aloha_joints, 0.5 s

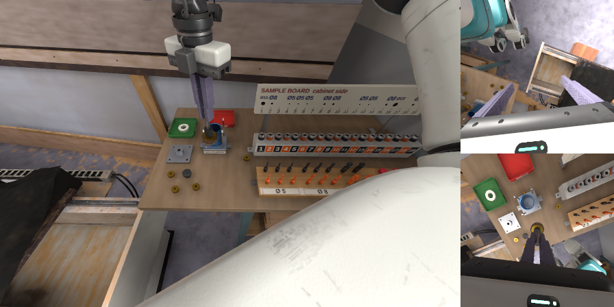R joints 124 27 -111 88 -60 87 114, 478 -131 239, 0 0 -100, -85 -52 0, 11. L joints -8 125 41 112 -46 101 -138, 318 305 345, 0 0 -100, 0 100 0, 128. Torso joints 345. Base. Head -26 50. Camera 139 -34 489, 57 -29 -77, -45 -90 0
[-0.133, 2.179, 0.709, 1.953, -0.797, 1.759, -2.416, 1.00, 2.162, 0.474, -1.939, 1.543, -1.054, 1.523, 1.983, 0.09, 0.345, 0.000, 0.000, 0.000, -0.462, 0.874]

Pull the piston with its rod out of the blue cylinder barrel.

[-0.131, 2.178, 0.708, 1.954, -0.798, 1.759, -2.415, 1.00, 2.084, 0.490, -2.005, 1.723, -1.146, 1.348, 2.217, 0.00, 0.345, 0.000, 0.000, 0.000, -0.462, 0.873]
